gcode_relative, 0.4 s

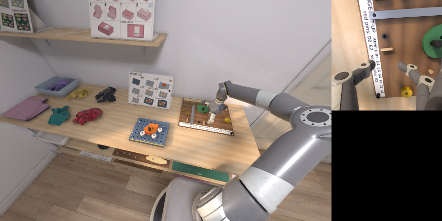R 634 -45 89, 0 6 -100, 99 -14 -1, 54, tips 0 -40 176, 30 125 157, 0 38 178, -30 124 157. Base. Camera 18 174 757, 67 15 -72, 21 -98 0

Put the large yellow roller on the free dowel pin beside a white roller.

G91 G1 X37.7 Y-89.9 Z-3.3 A-1.8 B0.2 C-2.1 S54.9
